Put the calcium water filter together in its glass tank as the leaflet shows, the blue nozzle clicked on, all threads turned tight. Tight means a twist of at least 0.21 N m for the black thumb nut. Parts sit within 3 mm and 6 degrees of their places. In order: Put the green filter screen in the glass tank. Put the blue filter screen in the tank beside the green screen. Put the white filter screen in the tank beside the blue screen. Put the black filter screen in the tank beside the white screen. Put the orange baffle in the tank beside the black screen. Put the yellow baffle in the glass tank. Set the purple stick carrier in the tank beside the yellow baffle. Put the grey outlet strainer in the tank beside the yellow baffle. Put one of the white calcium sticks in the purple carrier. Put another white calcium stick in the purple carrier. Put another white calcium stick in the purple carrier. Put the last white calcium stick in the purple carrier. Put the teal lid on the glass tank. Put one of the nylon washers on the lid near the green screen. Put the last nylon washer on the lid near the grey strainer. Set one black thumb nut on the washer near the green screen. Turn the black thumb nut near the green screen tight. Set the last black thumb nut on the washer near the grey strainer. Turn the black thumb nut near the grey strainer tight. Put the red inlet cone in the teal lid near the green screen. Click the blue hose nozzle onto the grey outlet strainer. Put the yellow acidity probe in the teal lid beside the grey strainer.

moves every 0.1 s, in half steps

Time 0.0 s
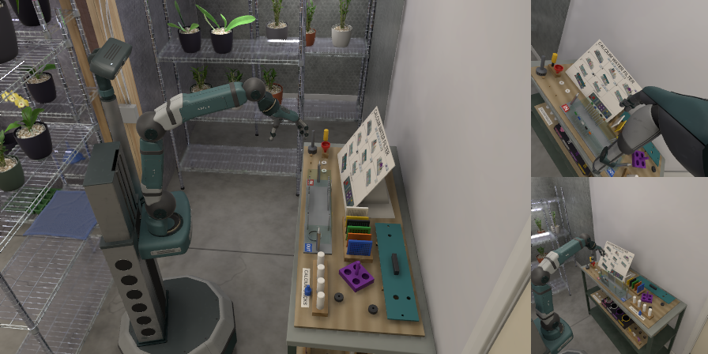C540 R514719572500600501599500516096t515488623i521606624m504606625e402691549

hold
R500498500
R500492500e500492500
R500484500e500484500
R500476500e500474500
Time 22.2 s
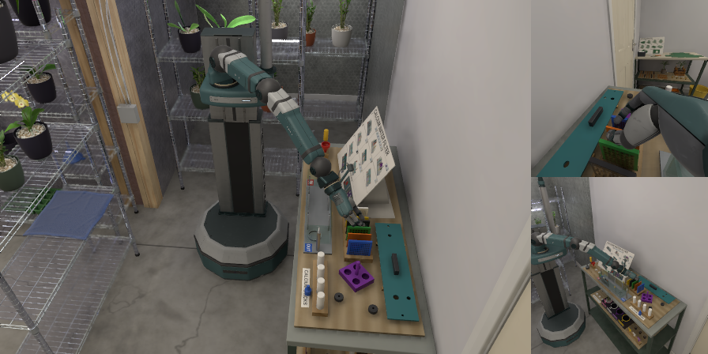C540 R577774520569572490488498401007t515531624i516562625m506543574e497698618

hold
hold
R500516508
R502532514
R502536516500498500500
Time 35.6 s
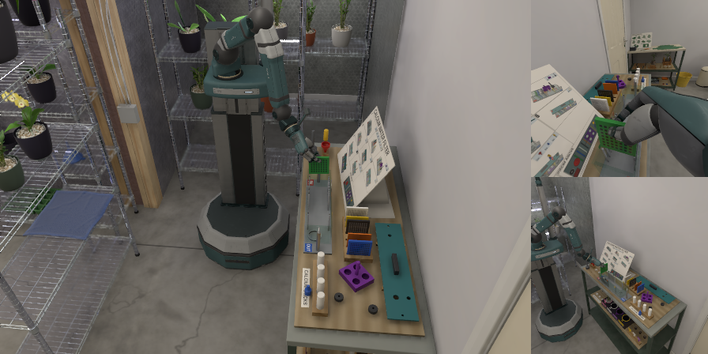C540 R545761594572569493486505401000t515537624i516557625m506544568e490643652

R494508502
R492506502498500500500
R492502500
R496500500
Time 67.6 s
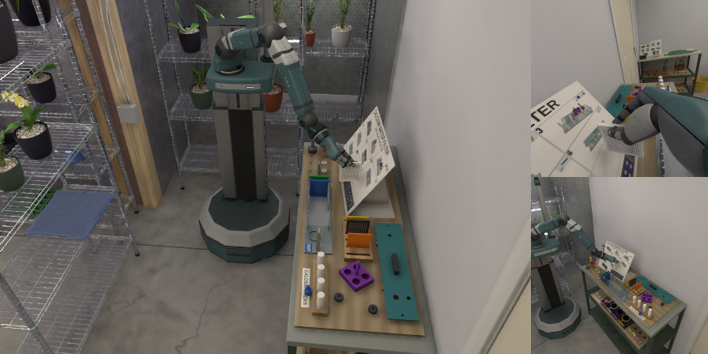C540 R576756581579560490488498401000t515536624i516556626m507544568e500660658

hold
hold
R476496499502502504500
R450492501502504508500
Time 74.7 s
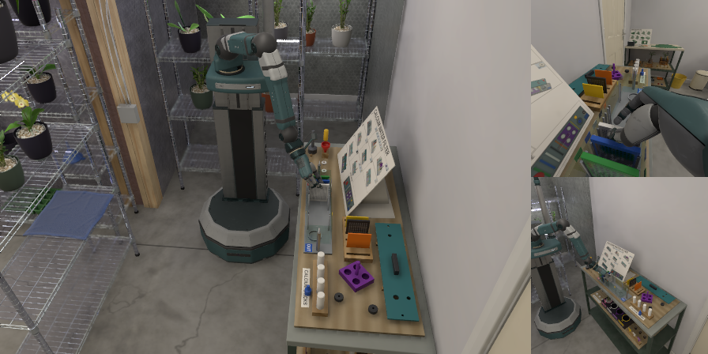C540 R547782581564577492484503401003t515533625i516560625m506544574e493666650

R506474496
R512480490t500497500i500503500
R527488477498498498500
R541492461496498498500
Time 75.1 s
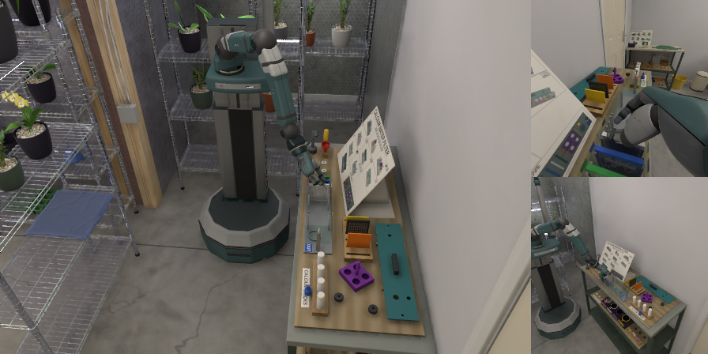C540 R550777578564576492484503401006t515532625i516562625m506544574e493664651

R557494447496498498500
R567492437496498496500
R571490434496498496500
R572490432496498496500
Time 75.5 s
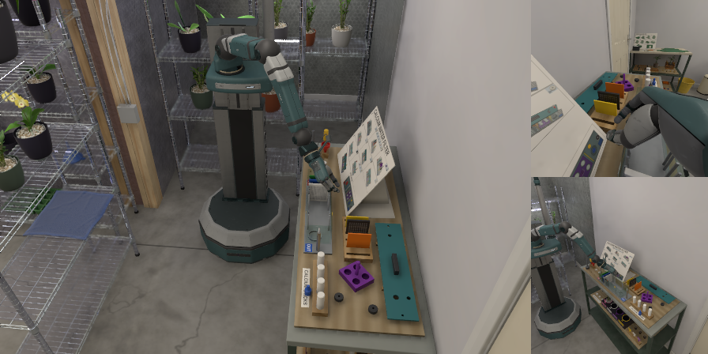C540 R562776568566575491486501401008t515531625i516563625m506544574e497674650

R572490432496498496500
R569492436496498496500
R557494447496498496500
R539494461496500496500
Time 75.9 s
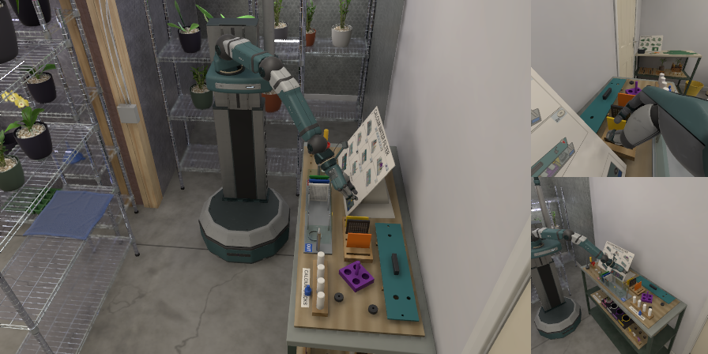C540 R578774554568573491488499401008t515530625i516563625m506544574e500692649

R518496478
R504498492
hold
hold
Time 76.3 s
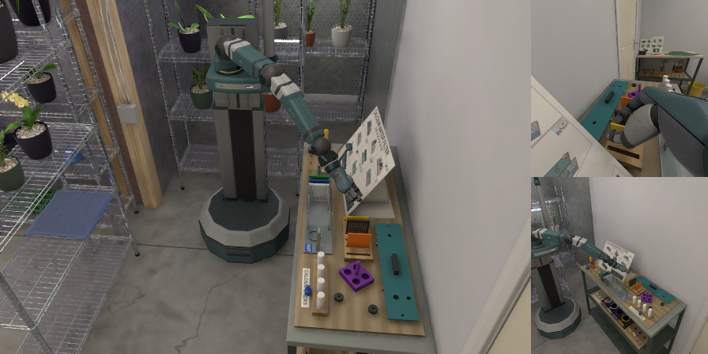C540 R581774551569572491488498401008t515530625i516563625m506544574e500698649

B501500500
B510500500
B525500500
B540500500
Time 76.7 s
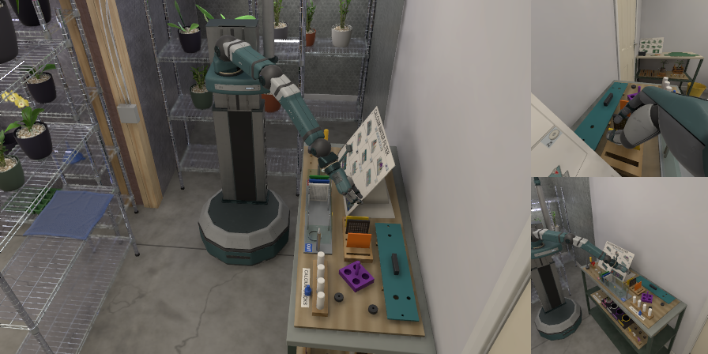C540 R580773548569572490488498401008t515530625i516563625m506544574e500698644

B547500500
B544500500
B533500500
B516500500
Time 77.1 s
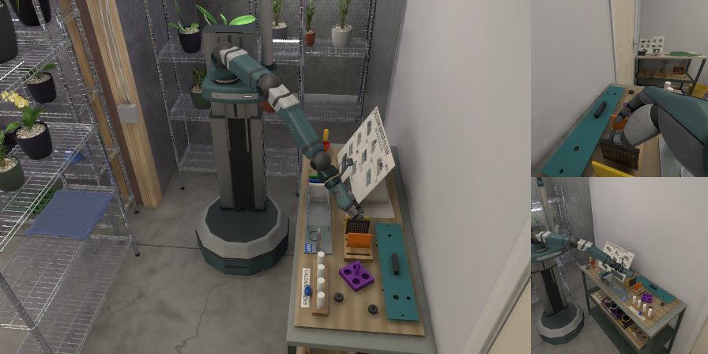C540 R578774529569572491488499401008t515530625i516563625m506544574e498698627

hold
hold
hold
hold
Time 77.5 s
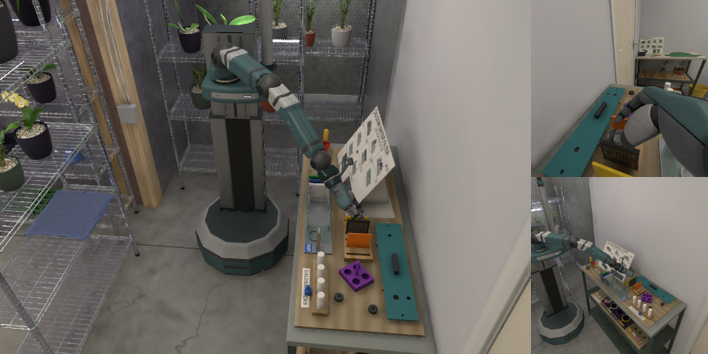C540 R578774528569572490488498401008t515530625i516563625m506544574e498698626

hold
hold
hold
hold
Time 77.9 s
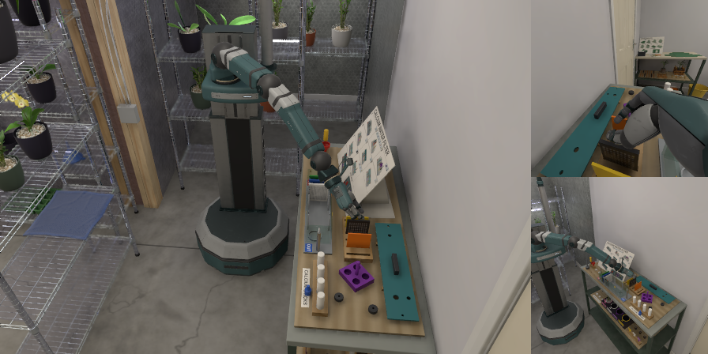C540 R578774528569572490488498401008t515530625i516563625m506544574e498698626

hold
hold
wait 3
R500516508
R502532516500498500500
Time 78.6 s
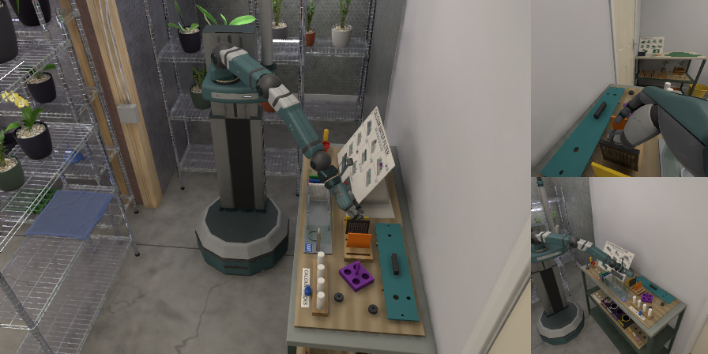C540 R578775529569572490488498401008t515530625i516563625m506544574e498698626

R502536516
R502528510
R502524506
R500524504
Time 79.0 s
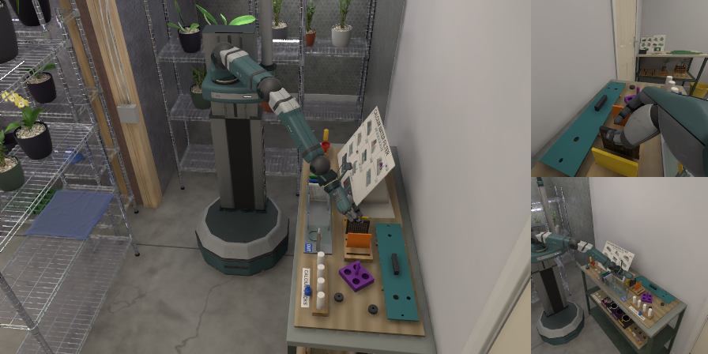C540 R579781531569572491489498401008t515530625i516563625m506544574e499702627

R500522502
R500518500
hold
hold
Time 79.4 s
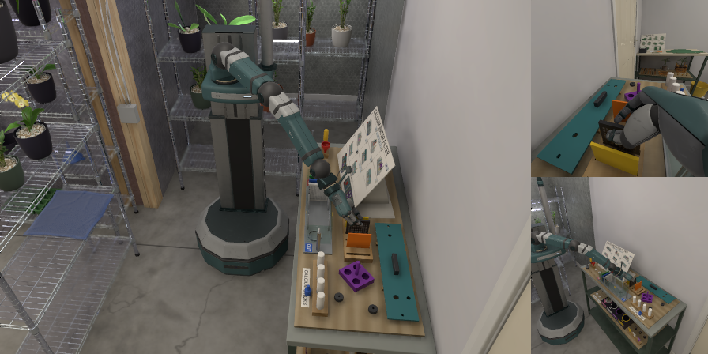C540 R579785531569572491489498401008t515530625i516563625m506544574e498706627

hold
Rt500506500i500496500
hold
Rt500506500i500496500
Rt500506500i500495500
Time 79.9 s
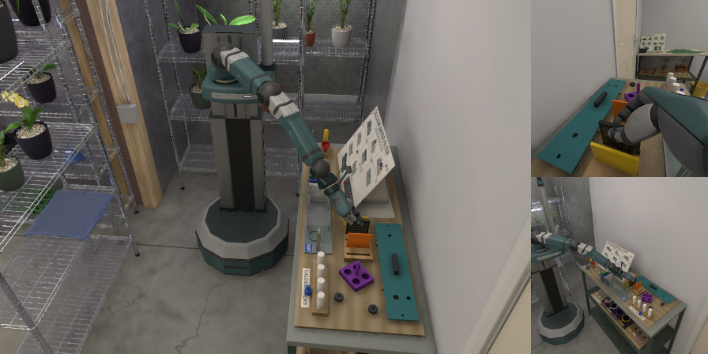C540 R579785531569572491489498401001t515535625i516560625m506544574e498706627

Rt500505500
hold
Rt500504498i500496498m500500499
Ri501496498m500500497
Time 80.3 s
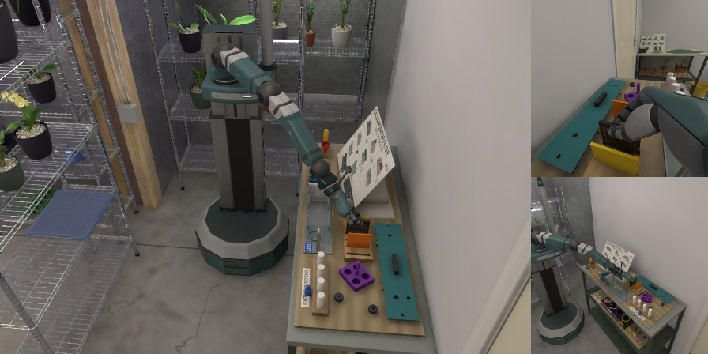C540 R579785531569572491489498401000t515538625i516557626m506544574e498706627

Rt500507498i501493498
Ri501494499m500500497
Rm500500497
hold
hold
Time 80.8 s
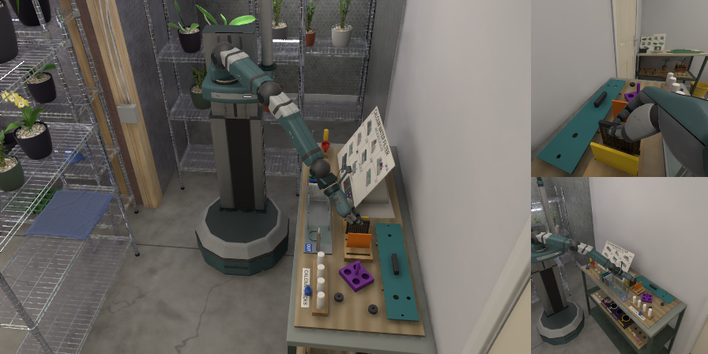C540 R579785531569572491489498401000t515539625i516557626m506544569e498706627

R500480500
R500460500
R500452500
R498462502
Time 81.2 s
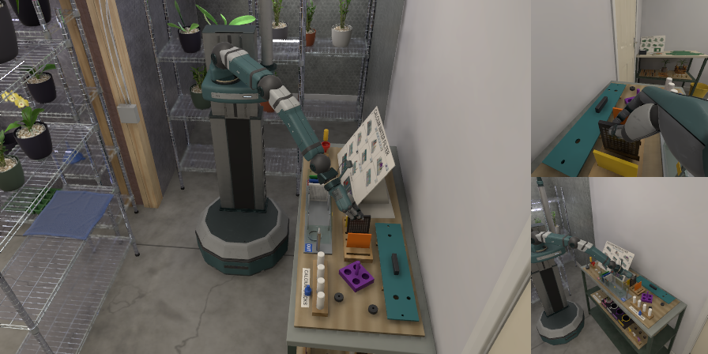C540 R579778531569572491489498401000t515539625i516557626m506544569e499699626

R500466500
R500460500
R500436500
R500416500
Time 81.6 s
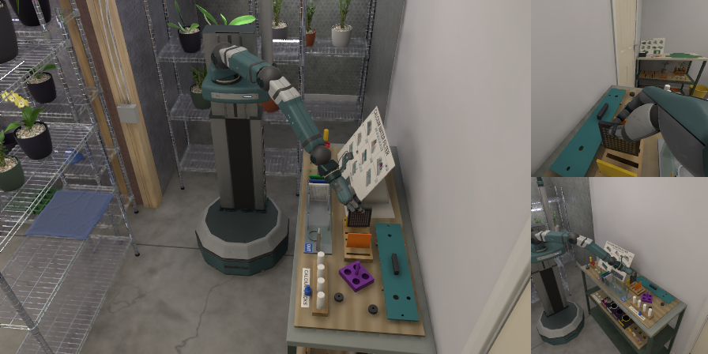C540 R579767531569572491489498401000t515539625i516557626m506544569e499690627

R500420500
R500440502
R500466502
hold
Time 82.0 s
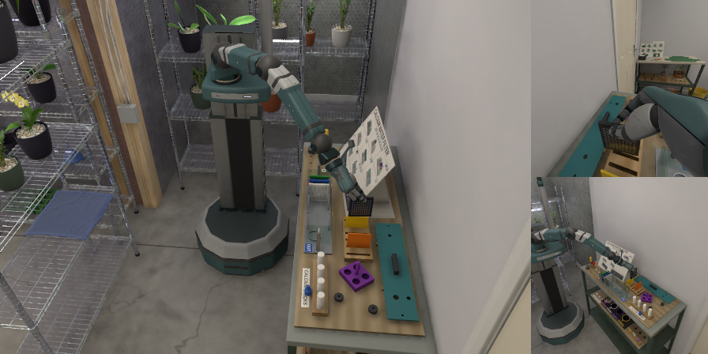C540 R579756531569572491489498401000t515539625i516557626m506544569e498679628

hold
Rt502506498m500500499
R498500502
R488498516
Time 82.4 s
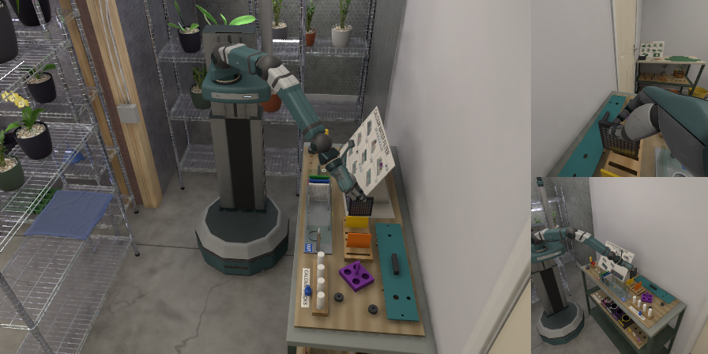C540 R578756532569572491489498401000t515539625i516557626m506544568e498679628

R473496533500500498500
R457492557498502496500
R446492573500502496500
R440494581500502496500
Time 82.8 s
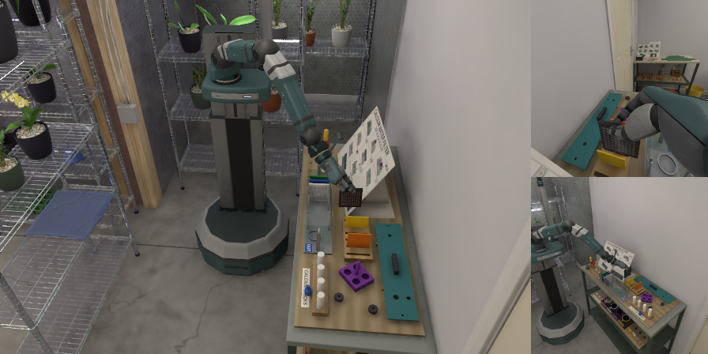C540 R569755544570570490487498401000t516538625i516557626m506544568e495664631

R440494581500502496500
R440494581500502496500
R440494581502502496500
R440494583502502496500
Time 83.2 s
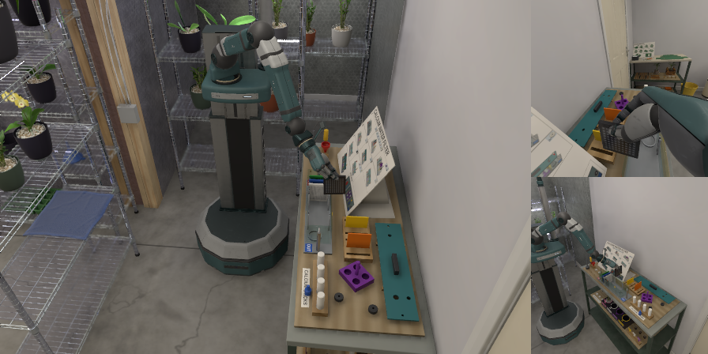C540 R558754558572568488486498401000t516538625i516557626m506544568e491650636

R442494581500502496500
R450498571500502496500
R459504559502502496500
R473518537
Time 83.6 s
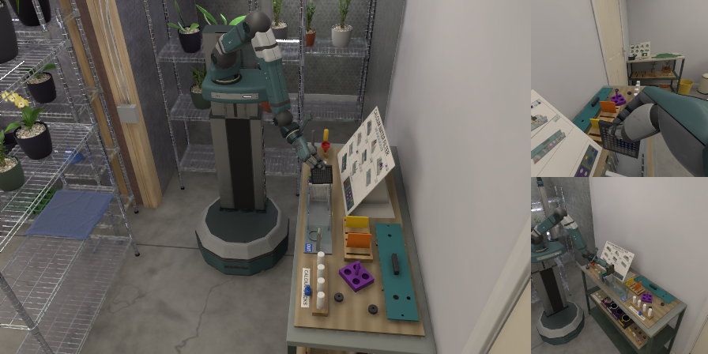C540 R546753574574566487483499401000t516538625i516557626m506544568e488643641

R488530520
R496524508
hold
hold
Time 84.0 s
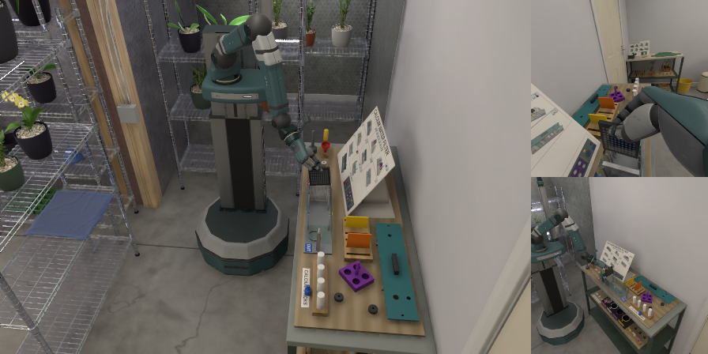C540 R545757576574566487483499401000t516538625i516557626m506544568e488644639

R500500500
hold
hold
hold
R498500500498500500500
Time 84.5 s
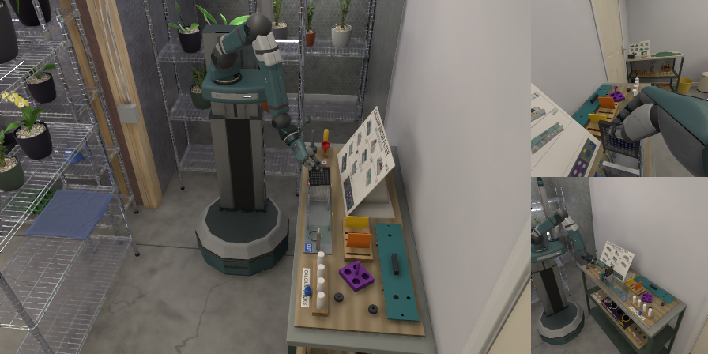C540 R545757576574566487484499401000t516538625i516557626m506544568e488645639

R498504500494498500500
R498508500492498500500
R500510500
R500510500
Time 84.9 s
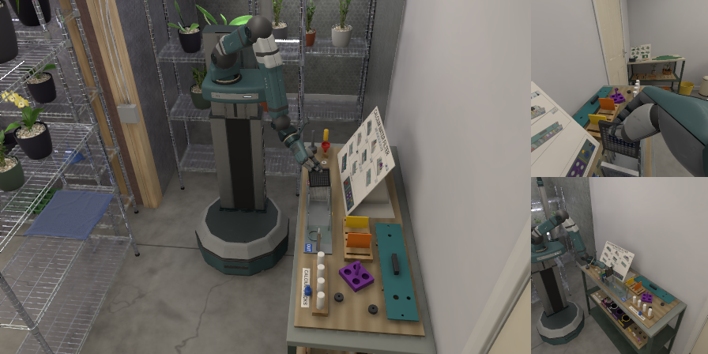C540 R545759576574565485485495401000t516538625i516557626m506544568e489646638

R496508502498500500500
R492506502
R492504502
hold
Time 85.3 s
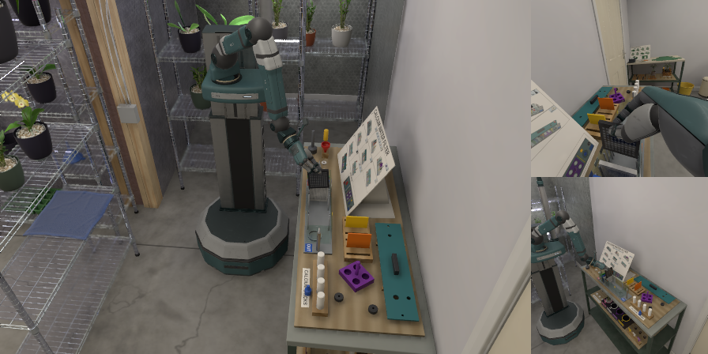C540 R544760576574565485485494401000t516538625i516557626m506544568e489648638

R500502500
R502502500
R502506500
R502508500
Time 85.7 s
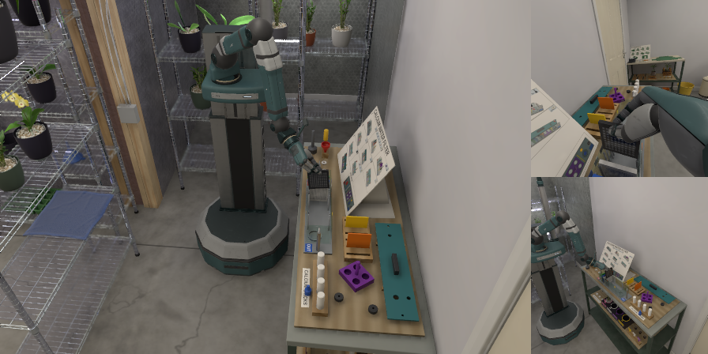C540 R544761576574565485485495401000t516538625i516557626m506544568e490648637

R502510500
R502512500
R502512498
R504510498
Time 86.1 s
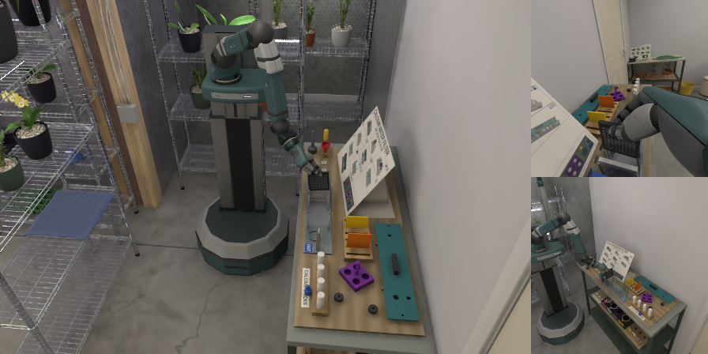C540 R544763576574565485485495401000t516538625i516557626m506544568e491650636

R504508498
R504510500502500498500
R504508500
hold
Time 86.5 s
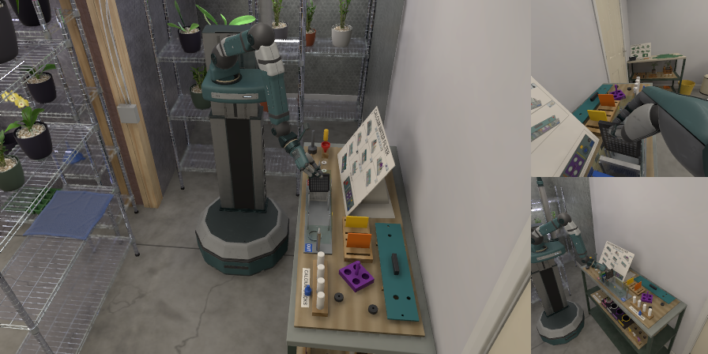C540 R545765576575565485485495401000t516538625i516557626m506544568e491652636

hold
R500500500
hold
R502504500
R504512500
R504518498
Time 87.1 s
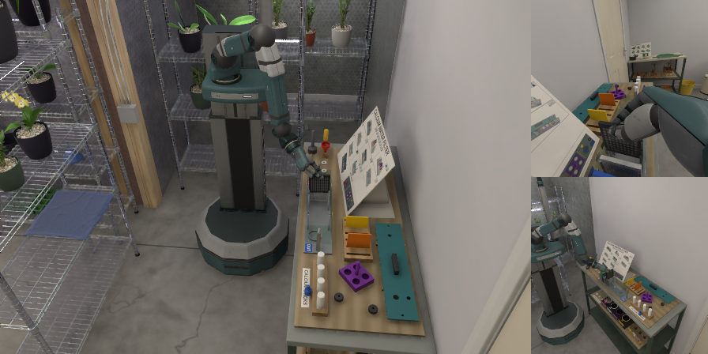C540 R546766575575565486485496401000t516538625i516557626m506544568e492653635

R504520498
R502526500
R500540500
R500550500
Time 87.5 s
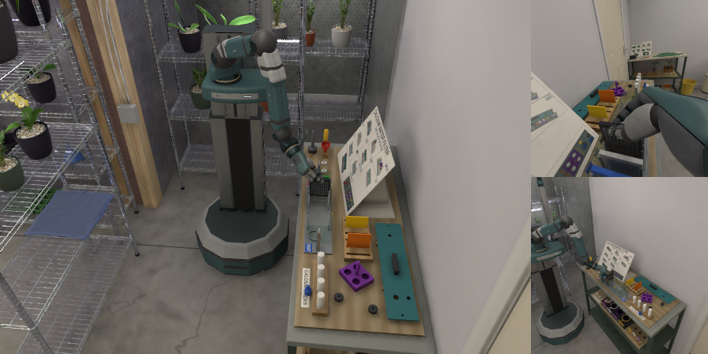C540 R547773575575565486485496401000t516539625i516557626m506544568e494659633

R500550500
R500538500
R500524500
R500516500
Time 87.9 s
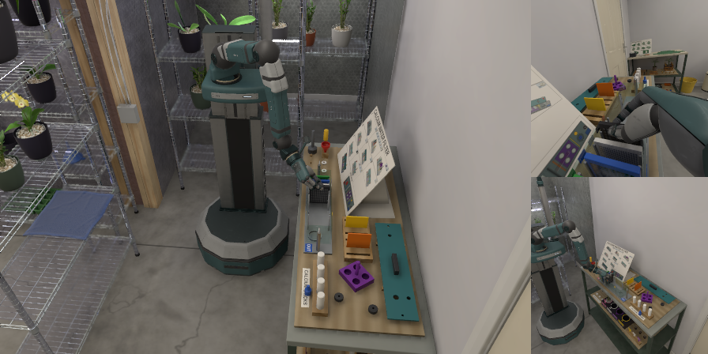C540 R547781575575565486485496401000t515539625i516557626m506544568e496666630

R500514500
R500514500t500503499i500496499
Rt500501500i500499500
Rt500498500i500502500
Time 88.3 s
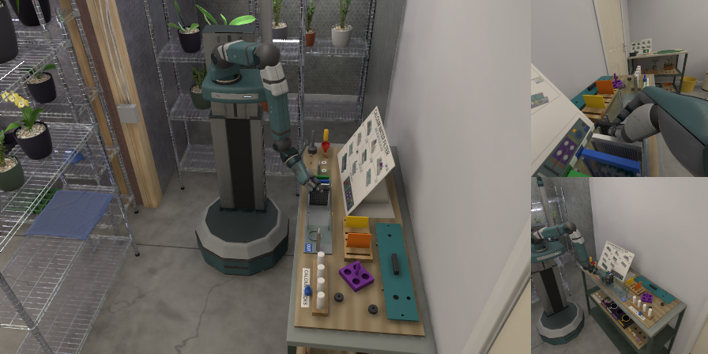C540 R547783575575565486485496401000t515538625i516558626m506544568e496668630

Rt500496500i500504500
Rt500496500i499504500
Rt500496500
Rt500496500i500501500
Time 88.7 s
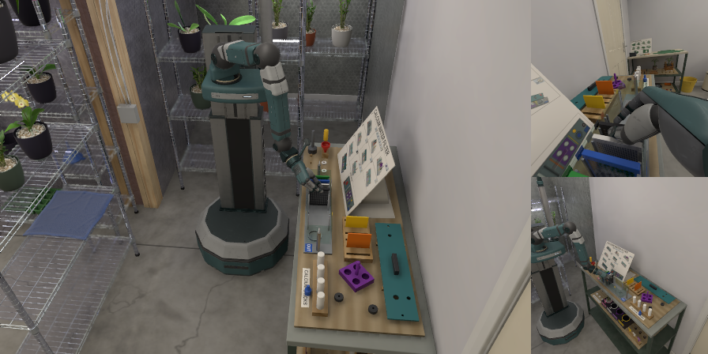C540 R547783575575565486485496401001t516537624i515561626m506544568e496668630

Rt500495500
Rt499494501
Rt499493501
hold
R498500500t499492502
hold
R498502500t499492502
hold
Rt499493501
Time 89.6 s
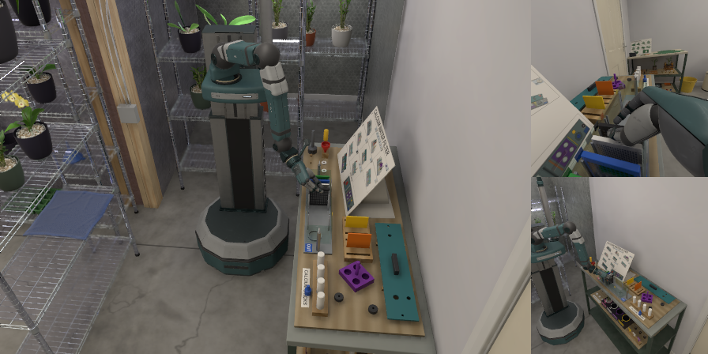C540 R547783575575565486485496401003t516534625i516561626m506544568e496668630

Rt499493501
hold
Rt499492501
R500496502
R500482502
R498472502
R498468502t499495501
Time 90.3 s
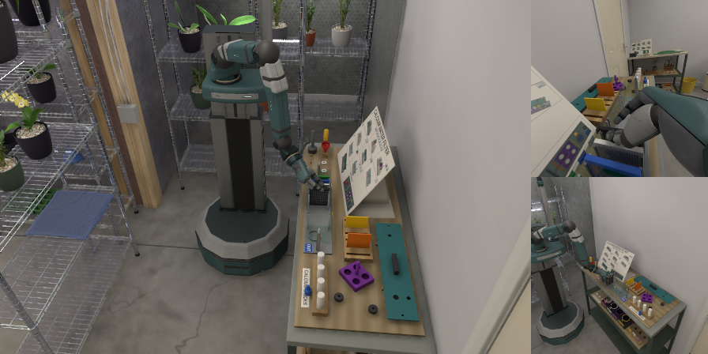C540 R547780575575565486485496401009t515528625i516561626m506544568e495665631

R498470498t500502500m500500501
R502470494t501505499i500500499m500499503
R510474484m500499504
R521484472502500502500t500503499
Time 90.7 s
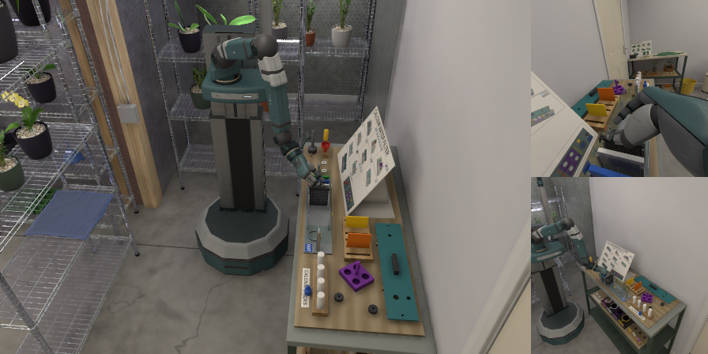C540 R547774574575565486485496401007t515530625i516561626m506543570e494660632

R533494453m500500502
R546500431502498504500m500500502
R554500417502498506500
R558498411502498506500
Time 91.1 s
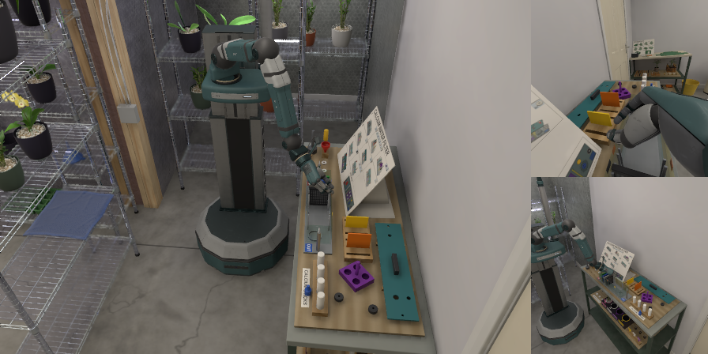C540 R555773563573567487486497401005t515532624i516561625m506543573e495665631

R556500409m500501501
R556500409500498504500
R556500409502498506500
R556498407502498506500
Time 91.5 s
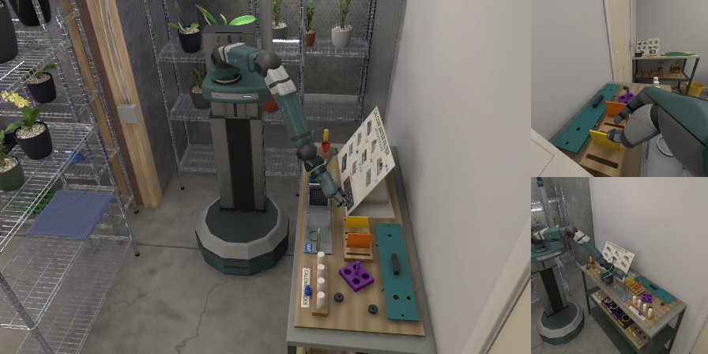C540 R569774542571570489487498401005t515532624i516561625m506544574e497678628

R550500415
R539500433500500502500
R525500457500500502500
R508498478
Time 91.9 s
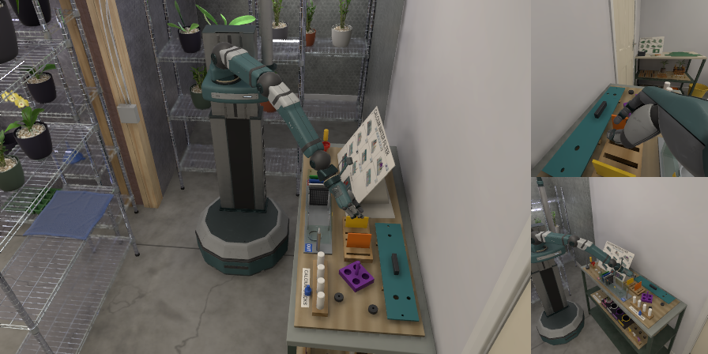C540 R578774529569572491488498401005t515532624i516561625m506544574e498697626

hold
hold
R498500500
B504500500
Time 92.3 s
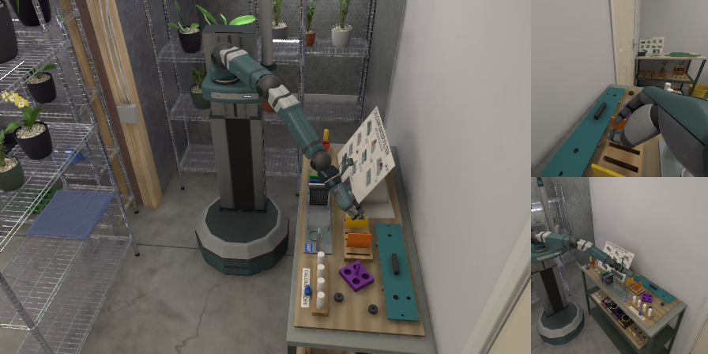C540 R578773528569572490488498401005t515532624i516561625m506544574e498698626

B515500500
B530500500
B539500500
B537500500
